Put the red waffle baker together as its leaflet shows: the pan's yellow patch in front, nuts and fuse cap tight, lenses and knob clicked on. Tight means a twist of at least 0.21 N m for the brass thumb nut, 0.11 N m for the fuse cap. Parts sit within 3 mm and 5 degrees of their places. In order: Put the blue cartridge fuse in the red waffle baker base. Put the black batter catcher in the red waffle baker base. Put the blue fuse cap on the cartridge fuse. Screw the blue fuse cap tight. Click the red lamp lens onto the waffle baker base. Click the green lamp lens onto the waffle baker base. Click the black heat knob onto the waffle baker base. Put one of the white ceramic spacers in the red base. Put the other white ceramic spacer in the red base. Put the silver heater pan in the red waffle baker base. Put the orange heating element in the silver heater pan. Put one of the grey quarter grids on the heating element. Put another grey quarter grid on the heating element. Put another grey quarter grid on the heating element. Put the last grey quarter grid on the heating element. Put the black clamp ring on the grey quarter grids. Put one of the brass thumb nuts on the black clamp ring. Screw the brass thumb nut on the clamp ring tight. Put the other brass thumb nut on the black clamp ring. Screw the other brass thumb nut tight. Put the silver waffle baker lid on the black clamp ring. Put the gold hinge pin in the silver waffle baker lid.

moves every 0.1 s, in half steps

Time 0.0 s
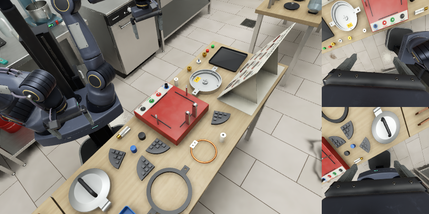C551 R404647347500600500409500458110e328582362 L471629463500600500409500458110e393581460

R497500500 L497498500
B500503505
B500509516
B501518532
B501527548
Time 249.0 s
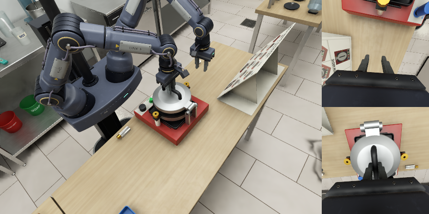C551 R492664401500600500434500425015e421575387 L531679450500600500420500560036e481573487

R497504500
R497504500
R496504498
R497504500
R497504500
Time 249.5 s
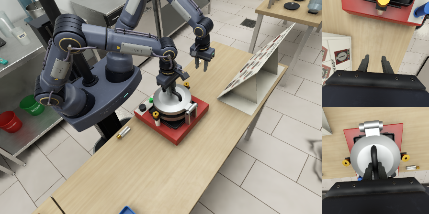C551 R492667401500600500434500425015e421576387 L531679450500600500420500560036e481573487

R497504500
R496504501
R496504501
R497504500
hold
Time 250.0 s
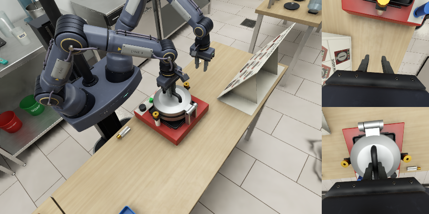C551 R492669401500600500434500425016e422576387 L531679450500600500420500560036e481573487

R497494500
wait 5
R497498500500500500514
hold
hold
hold
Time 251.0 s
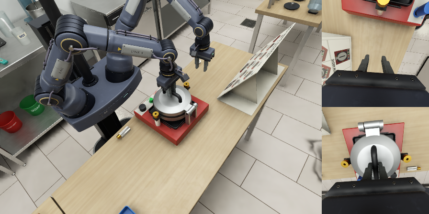C551 R492669401500600500433500425025e422577387 L531679450500600500420500560036e481573487

hold
hold
R497494500
R497478500
R493462498500502500500
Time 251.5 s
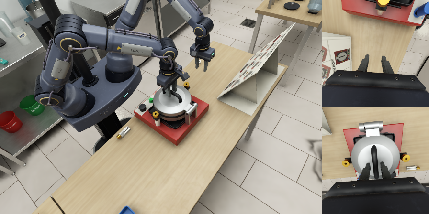C551 R492667401500600500433500425029e422576387 L531679450500600500420500560036e481573487

R485454497500508500500
R467458488500518500500
R440468476500536500500
R413478464500554500506
R394488456500566500500
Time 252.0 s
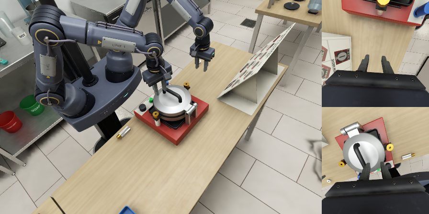C551 R478658396500600500414500449030e410567385 L531679450500600500420500560036e481573487

R382494450500574500500
R374498446498580501500
R376510450498578501500
R383532452500574500500
R395558458500566500500
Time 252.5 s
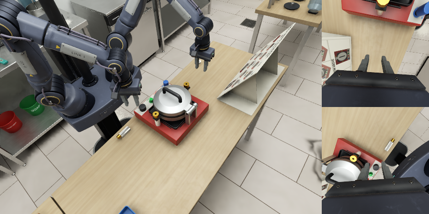C551 R447663383501600500401501515036e385558382 L531679450500600500420500560036e481573487

R410584464498556501500
R424600468498548501500
R431608470500544500500
R435606472500542500500
R437600475500538500500
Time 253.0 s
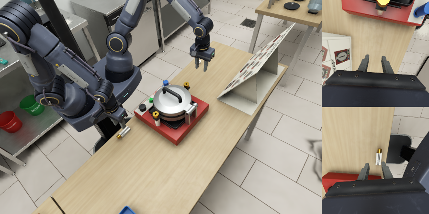C551 R429690375500600500416500555036e393560381 L531679450500600500420500560036e481573487

R448584480500530500500
R466562486500520500500
R482538494499510498500
R492516499
R497502500
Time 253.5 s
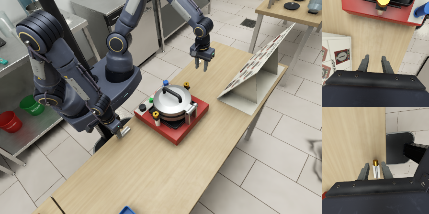C551 R423702372500600500424500565036e406567378 L531679450500600500420500560036e481573487

hold
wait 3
R500500500
hold
hold
hold
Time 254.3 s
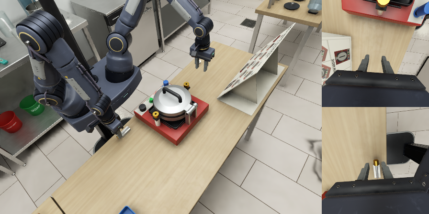C551 R423702372500600499424500565036e406567378 L531679450500600500420500560036e481573487

R496514501
R496528501
R496534501
R497532500
R497520500
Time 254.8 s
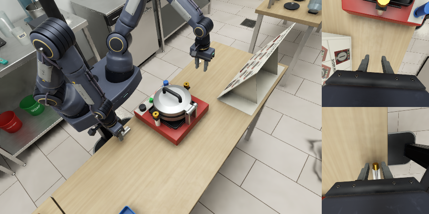C551 R423709373500600499424500565036e414572376 L531679450500600500420500560036e481573487

R497508500
hold
R497498500500500500464
hold
hold
R498500501
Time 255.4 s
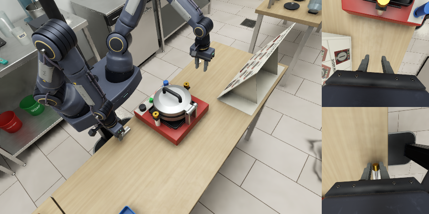C551 R423709373500600499424500565017e415573376 L531679450500600500420500560036e481573487

hold
hold
R497500500
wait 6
R496482498
R500460497
R520430497
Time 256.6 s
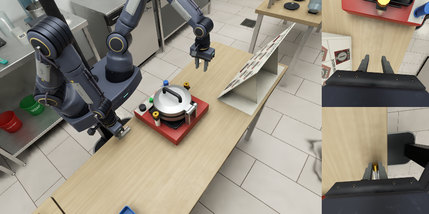C551 R423705372500600499424500565016e411569377 L531679450500600500420500560036e481573487

R546410494
R569396491e420458517
R583394489e439472510
R597394487500502500500
R604406487
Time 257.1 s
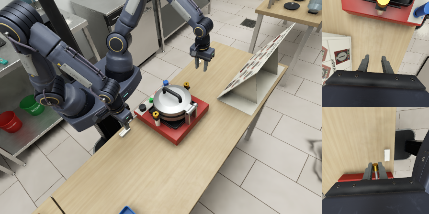C551 R438682370500600499424500565016e393560382 L531679450500600500420500560036e481573487

R619438486
R634468483
R640498481
R639514480500502497500
R628524481
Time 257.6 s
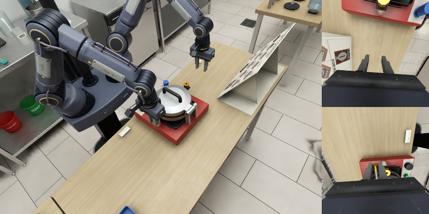C551 R472672366499600500425500566016e413570383 L531679450500600500420500560036e481573487

R612528484
R578528489499500498500
R542526495
R514514499
R502504499
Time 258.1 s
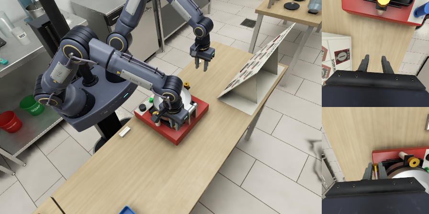C551 R494679363500600499425500566016e427582382 L531679450500600500420500560036e481573487

hold
hold
hold
R498498501498502501500
R500498503
R504498505498502501500
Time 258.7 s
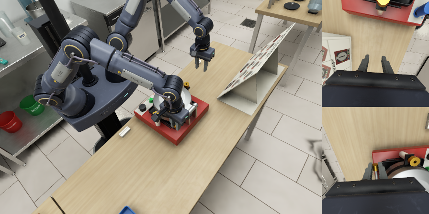C551 R494679363499600498426500567016e428583382 L531679450500600500420500560036e481573487

R506498508
R505498509
R505498509
R507498512
R497498500
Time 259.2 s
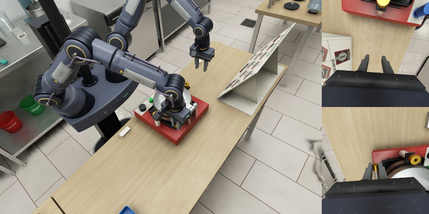C551 R495679364498600497426500568016e429584383 L531679450500600500420500560036e481573487

hold
R497498500
hold
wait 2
R494498499
R492498496
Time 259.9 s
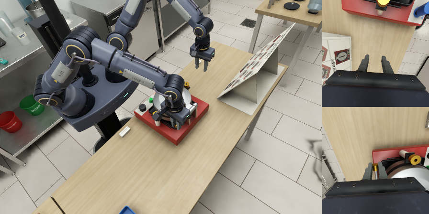C551 R495679364499600498426500567016e428583383 L531679450500600500420500560036e481573487

hold
hold
hold
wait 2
R497498500498498501500
R500498503
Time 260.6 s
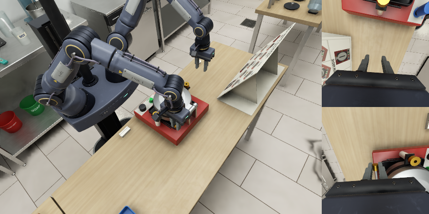C551 R494679363499600498426500567016e428583383 L531679450500600500420500560036e481573487

R502498506
R503498508
R505498509500500500500
R507498512
R510498515
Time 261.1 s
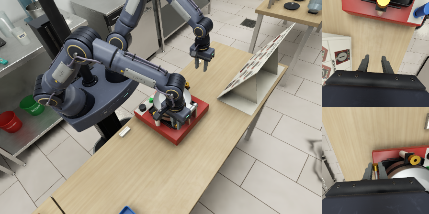C551 R495679364497600497426500567016e429584384 L531679450500600500420500560036e481573487

R497498500502500499500
hold
hold
R498498501
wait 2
R496498498
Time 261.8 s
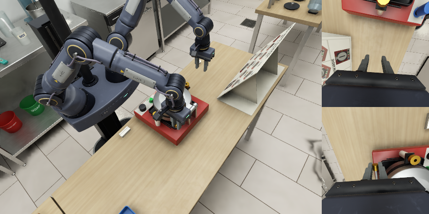C551 R495679364497600497426500567016e429584384 L531679450500600500420500560036e481573487

R492498493
hold
R493498495
hold
hold
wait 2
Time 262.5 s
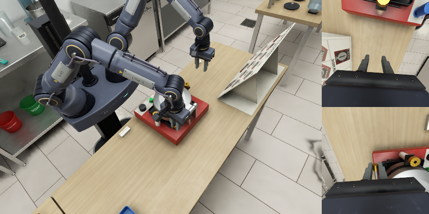C551 R494679363498600497426500567016e428583383 L531679450500600500420500560036e481573487

hold
R496496501
hold
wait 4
R498500501497500500500
R501500504
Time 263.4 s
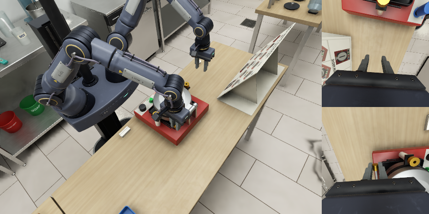C551 R494679363498600497426500567016e428583383 L531679450500600500420500560036e481573487

R503498508
R503496508
R503498508
R505498509
R507500509
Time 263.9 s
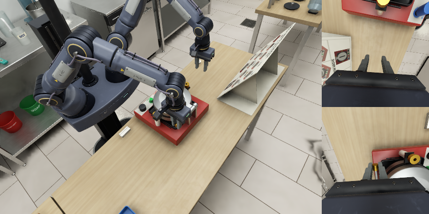C551 R496679365497600496426501567016e429584385 L531679450500600500420500560036e481573487

R507500509
R506498508
R506498508500500500500
R506498508
R506498508
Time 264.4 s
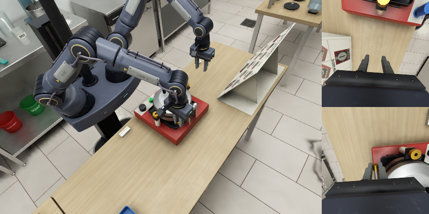C551 R498679367497600496425500566016e431586386 L531679450500600500420500560036e481573487

R505498509
R505500509
R505500509
R506498508
R506498508
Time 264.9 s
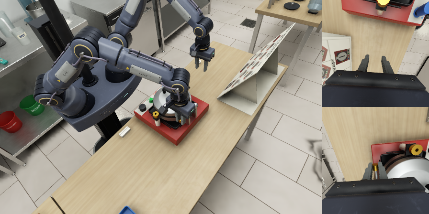C551 R500679370497600496425500566016e432587387 L531679450500600500420500560036e481573487

R505498506
R503498508
R505498506
R506498508
R506498508
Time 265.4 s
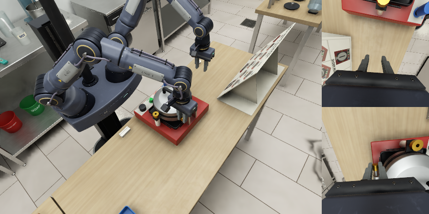C551 R502679372497600496425500566016e433588388 L531679450500600500420500560036e481573487

R505498509
R505498509
R506498508
R506498508
R506498508
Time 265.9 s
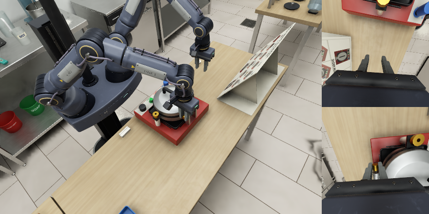C551 R504679374497600496425500566016e434590389 L531679450500600500420500560036e481573487

R506498508
R506498508
R502498506
hold
hold
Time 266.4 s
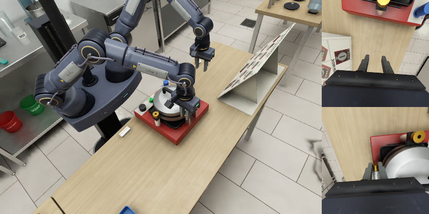C551 R505679375497600496425500566016e435590390 L531679450500600500420500560036e481573487

hold
R497498500
hold
hold
hold
R497498500
hold
hold
hold
R497498500500500500512
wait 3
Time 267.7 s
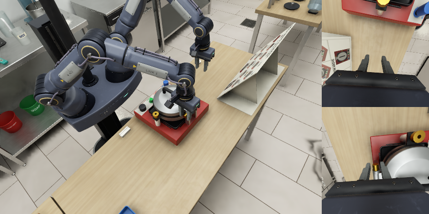C551 R505679375497600496425500566029e435590390 L531679450500600500420500560036e481573487

hold
hold
R497494500
R498478501
R496460498
R481444482
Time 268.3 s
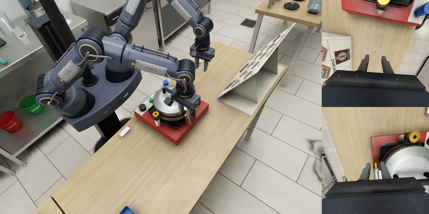C551 R505673375497600496425501566028e434589390 L531679450500600500420500560036e481573487

R463434460
R442426433
R429428419
R427432417
R437444430
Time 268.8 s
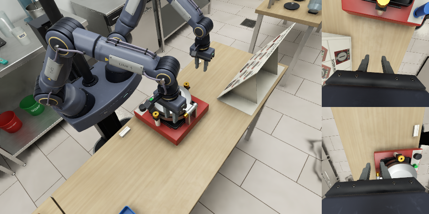C551 R490656357498600496425501567028e420575382 L531679450500600500420500560036e481573487

R460472455
R477494477
hold
R496500498
hold
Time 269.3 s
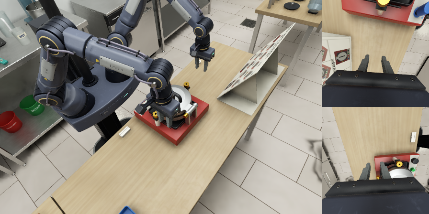C551 R486654353497600496425500566028e416573380 L531679450500600500420500560036e481573487

hold
hold
hold
hold
hold
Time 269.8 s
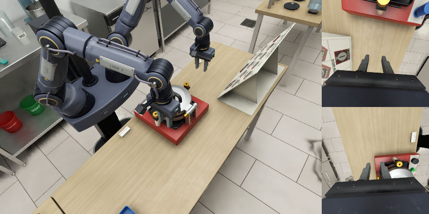C551 R486654353497600496425500567028e416573380 L531679450500600500420500560036e481573487

done
